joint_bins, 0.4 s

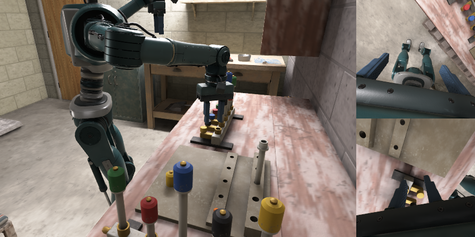R joints 83 81 -93 107 -94 81 -64, 391 -419 136, 0 0 -100, -100 -1 0, 36. L joints 121 28 -82 115 -56 98 -88, 301 59 389, 0 0 -100, 0 -100 0, 110. Torso joints 484. Base. Camera 96 -1094 458, 23 89 -40, 97 -25 0

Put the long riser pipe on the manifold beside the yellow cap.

132 138 141 80 138 143 76 83 128 128 128 128 128 128 128 255 128 128 128 128
